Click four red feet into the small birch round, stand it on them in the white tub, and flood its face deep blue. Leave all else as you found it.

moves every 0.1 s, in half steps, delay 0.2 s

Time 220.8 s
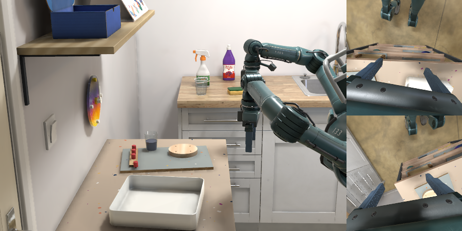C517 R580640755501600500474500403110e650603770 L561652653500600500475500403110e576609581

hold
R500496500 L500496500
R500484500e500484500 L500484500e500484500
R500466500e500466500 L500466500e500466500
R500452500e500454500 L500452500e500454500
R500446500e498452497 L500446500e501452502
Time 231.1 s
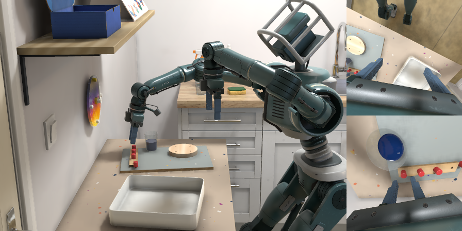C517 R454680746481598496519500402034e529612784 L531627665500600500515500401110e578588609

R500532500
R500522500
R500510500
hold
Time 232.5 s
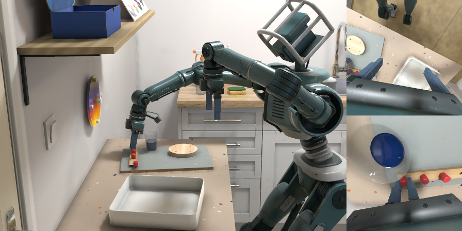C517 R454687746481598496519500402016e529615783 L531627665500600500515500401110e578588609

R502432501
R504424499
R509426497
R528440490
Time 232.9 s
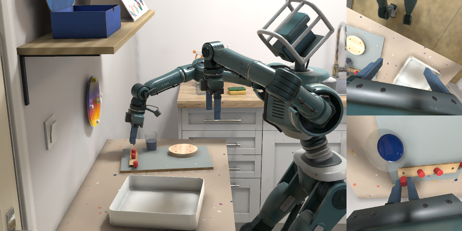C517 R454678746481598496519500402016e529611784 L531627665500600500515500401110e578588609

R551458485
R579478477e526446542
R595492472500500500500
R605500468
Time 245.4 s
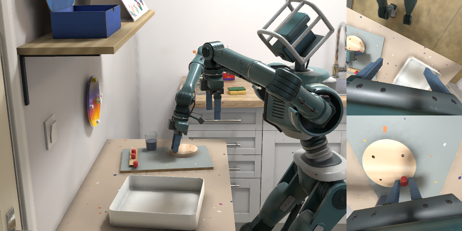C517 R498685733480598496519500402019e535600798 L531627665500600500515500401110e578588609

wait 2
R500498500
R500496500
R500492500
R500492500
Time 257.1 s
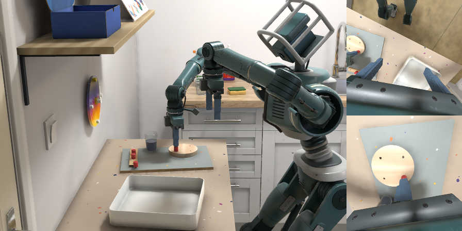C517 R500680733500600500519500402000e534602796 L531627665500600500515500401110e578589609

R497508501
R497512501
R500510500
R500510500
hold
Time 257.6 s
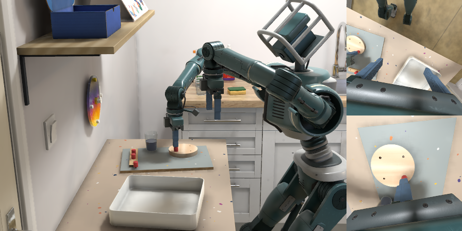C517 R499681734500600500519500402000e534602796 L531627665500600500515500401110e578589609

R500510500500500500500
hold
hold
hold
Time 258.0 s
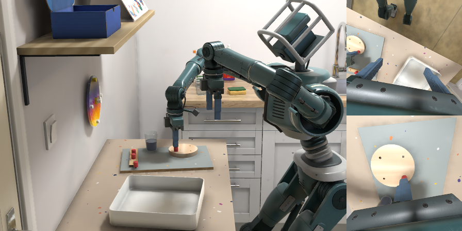C517 R499681734500600500518500402000e534602796 L531627666500600500515500401110e578589609

hold
hold
R500514500
R500518500
R500522500
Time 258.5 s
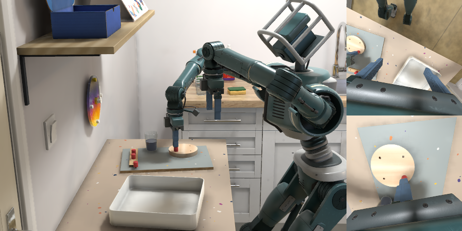C517 R499681734500600500518500402000e534602796 L531627665500600500515500401110e578589609

R500524500
hold
hold
hold
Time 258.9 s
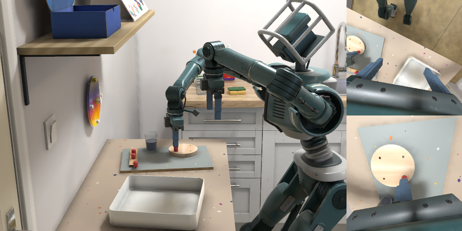C517 R500681734500600500518500402000e534603796 L531627666500600500515500401110e578589609

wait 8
R500530500
R500534500
R500536500
hold
hold
hold
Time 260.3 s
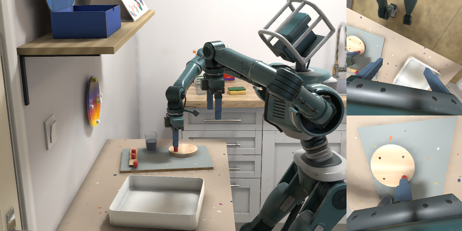C517 R499681733499600500518500402000e534603796 L531626666500600500515500401110e578589609

hold
hold
R500538500e496508494
R500542500
R500544500
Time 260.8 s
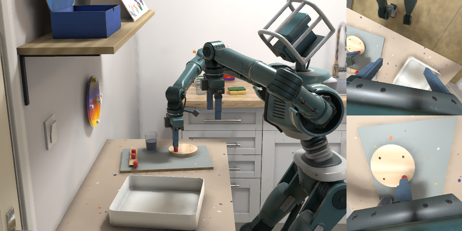C517 R499681734500600500518500402000e534603795 L531626666500600500515500401110e578589609

hold
hold
R500530500
R500518500
R500504500
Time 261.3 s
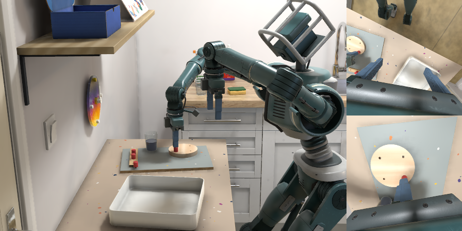C517 R499681733500600500518500402000e534602795 L531626666500600500515500401110e578589609

R500492500500500500530
R500490500
hold
hold
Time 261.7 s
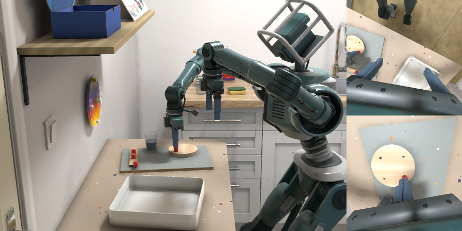C517 R499680734501600501518500402005e534602795 L530627665500600500515500401110e578589609

hold
hold
hold
R498504499
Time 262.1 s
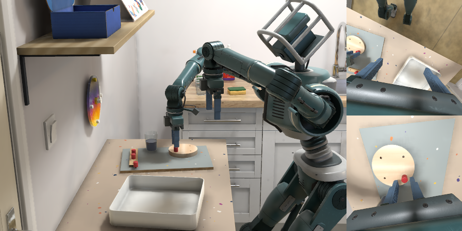C517 R500680734500600500518500402030e534601795 L531627665500600500515500401110e578588609

R496510499
R494516498
R496520499
R498520499
R500518500
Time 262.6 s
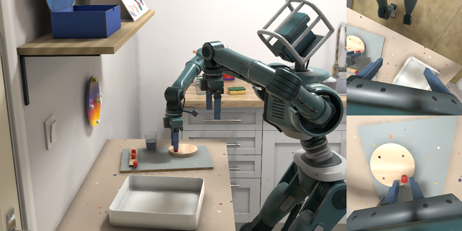C517 R499682733500600500518500402030e534602795 L531627665500600500515500401110e578588609

hold
hold
hold
R500500500499500502470
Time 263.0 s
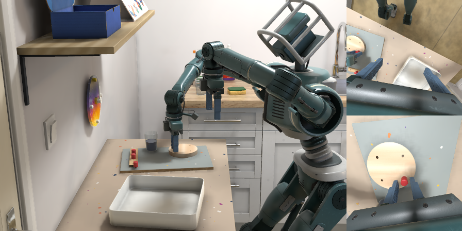C517 R499685733500600500518500402030e533604794 L531627665500600500515500401110e578588609

hold
hold
hold
hold
hold
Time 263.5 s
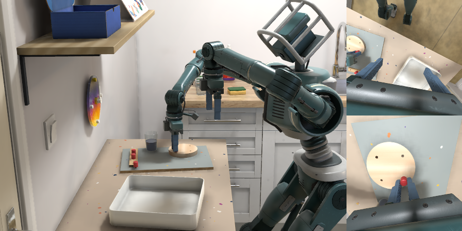C517 R499685733499600500518500402017e533604795 L531627665500600500515500401110e578588609

R500498500
R500492500
R500488500
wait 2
R500498500
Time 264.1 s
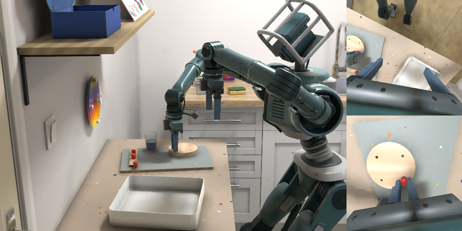C517 R499684733499600500518500402016e533603795 L531627665500600500515500401110e578588609

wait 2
R500498500501500498500
R500500500
R501504498
R500508500
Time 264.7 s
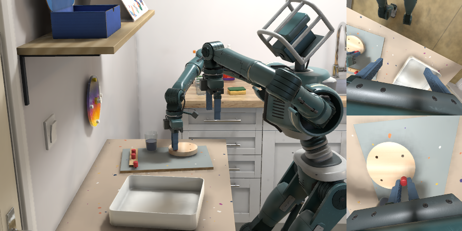C517 R499683733500600500518500402016e533603795 L531627665500600500515500401110e578588609

R500508500
R500506500500500500518
hold
hold
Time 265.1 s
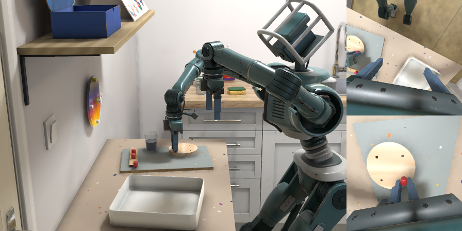C517 R499684733500600500518500402016e533604795 L531627665500600500515500401110e578588609

hold
hold
hold
R500496500
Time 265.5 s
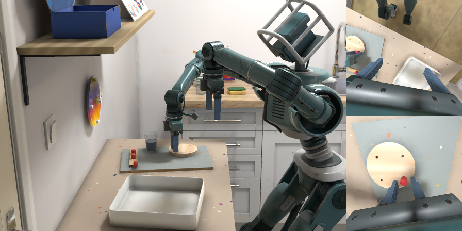C517 R499685733500600500518500402034e533604795 L531627665500600500515500401110e578588609

R500488500
R500474500
R499458502
R487454502499498504500e510476503
R466458500498498508500e506480496
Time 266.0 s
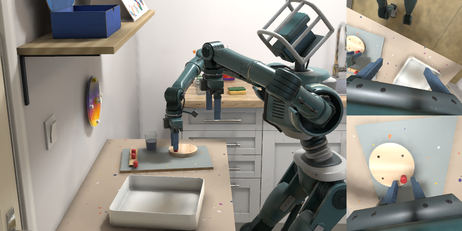C517 R499681733500600500519500402034e533603795 L531627665500600500515500401110e578589609

R439472499496498511500e499494489
R413486502497496516500
R396496502496494520500
R388498502495494522500
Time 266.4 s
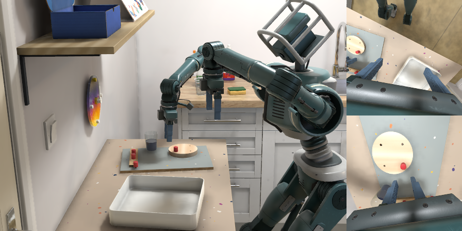C517 R490673733494600498520499402034e535600794 L531627665500600500515500401110e578589609

R389500500495494522500
R391502501495494522500
R408508500496496520500
R432518501498496514500
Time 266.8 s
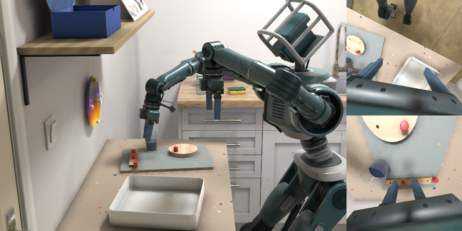C517 R467673734480598495525500403034e532605789 L531627665500600500515500401110e578589609

R458524501499498510500
R481524500
R496516499
R501508498
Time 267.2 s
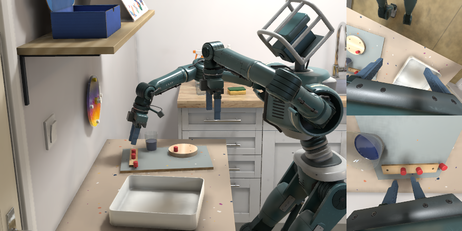C517 R454677734472596492527500404034e529611783 L531627665500600500515500401110e578589609

hold
hold
hold
R500510500
R498520499500500500493
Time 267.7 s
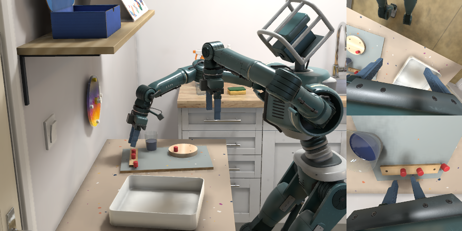C517 R454678734471595492527500404034e529613782 L531627665500600500515500401110e578589609

R499532497
R499534497
R500530500e497510495
R500522500e499504496
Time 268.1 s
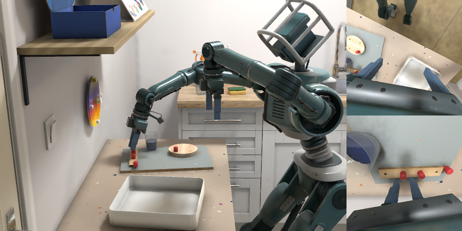C517 R454683733471596492527500404027e529615782 L531627665500600500515500401110e578589609

R500512500
hold
hold
R500498500498500499473
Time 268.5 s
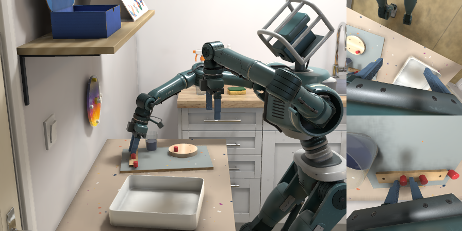C517 R454687733471595492527500404027e528616781 L531627665500600500515500401110e578589609

hold
R500500500500500500500
hold
hold
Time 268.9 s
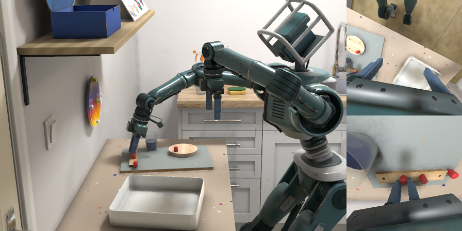C517 R454687733472595492527500404017e528616781 L531627665500600500515500401110e578589609

hold
R500490500
R500474500
R500450500
R502434501
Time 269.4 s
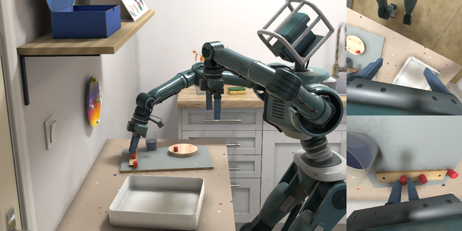C517 R454685733471596492527500404016e528616781 L531627665500600500515500401110e578589609

R502424501
R508426502
R527440509
R550456516
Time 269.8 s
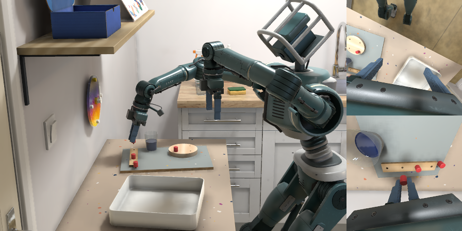C517 R455672733471595492527500404016e529610782 L531627665500600500515500401110e578589609

R575478528
R592492534e536456583
R604500537
R604500536
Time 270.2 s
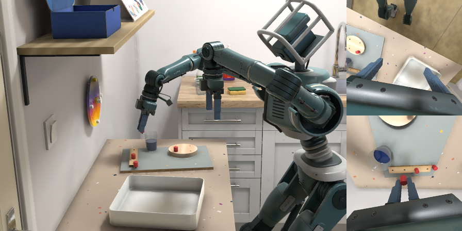C517 R466664737471595492527500404016e533602792 L531627665500600500515500401110e578589609

R604502536
R598506534
R579520528
R557536520e518502529
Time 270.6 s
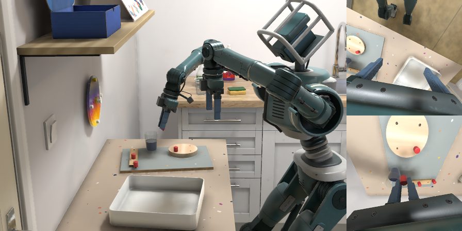C517 R488664745471595492527500404016e542595809 L531627665500600500515500401110e578589609

R528554511
R510560503
R503552499
R500534500
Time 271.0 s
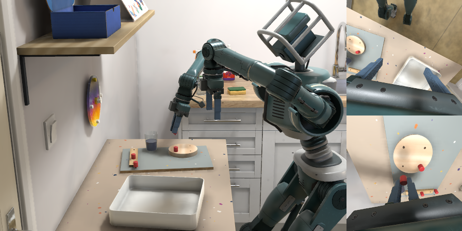C517 R498672748472596492526500404016e546596816 L531627665500600500515500401110e578589609

R500516500
hold
hold
R500500500
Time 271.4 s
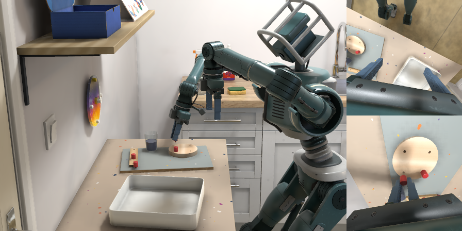C517 R498679748472596492526500404016e544599816 L531627665500600500515500401110e578589609

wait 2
R499508497
R499516496
R501520496
R501520498
R500518500
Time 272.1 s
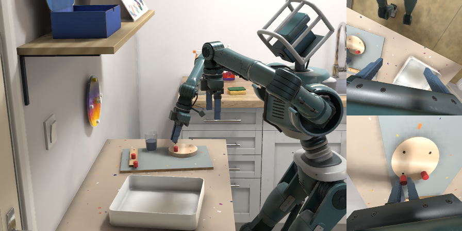C517 R498681748472596492527500404016e544600815 L531627665500600500515500401110e578589609

R500514500
R500508500
hold
hold
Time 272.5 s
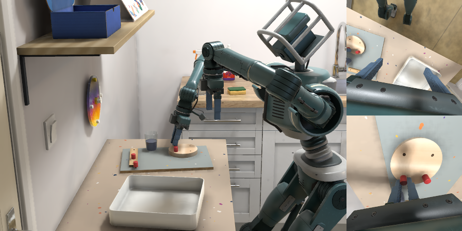C517 R498684748472596492527500404016e543601814 L531627665500600500515500401110e578589609

hold
R500508500
R498516499
R498524499
R496534499
R496540499
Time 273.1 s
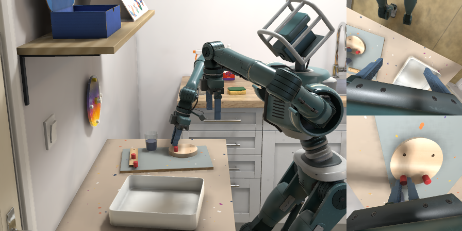C517 R498684747471595492527500404016e542602814 L531627666500600500515500401110e578588609

R496544499501500498500
R496542499
hold
hold
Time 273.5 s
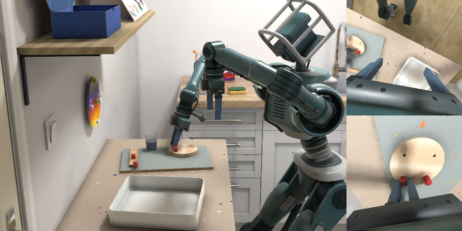C517 R497685747470595492527500404017e542603814 L531627666500600500515500401110e578588609

hold
R500526500
R502516501
R502504501
R504494501501500498512
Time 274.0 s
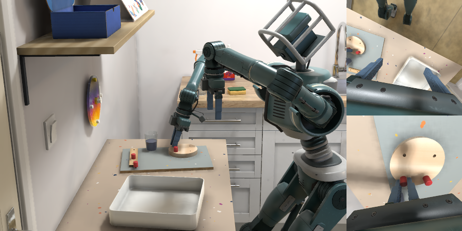C517 R497685747470595492527500404016e542603814 L531627665500600500515500401110e578589609

R504492501
hold
hold
hold
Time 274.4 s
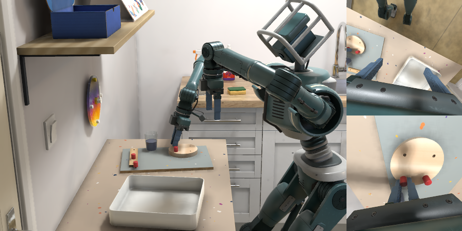C517 R498685747471596492527500404016e542602814 L531627665500600500515500401110e578589609

hold
R500498500501500498500
R504492501503500484500
R508484502508500469500
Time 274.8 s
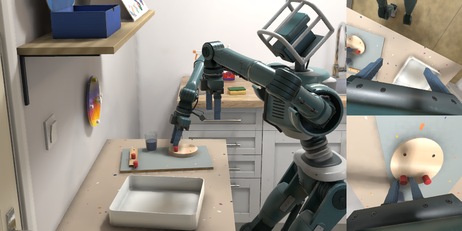C517 R498684748471596492527500404028e542602814 L531627665500600500515500401110e578588609

R510480501510500461500
R510482501510500461472
R508488501506500475500
hold
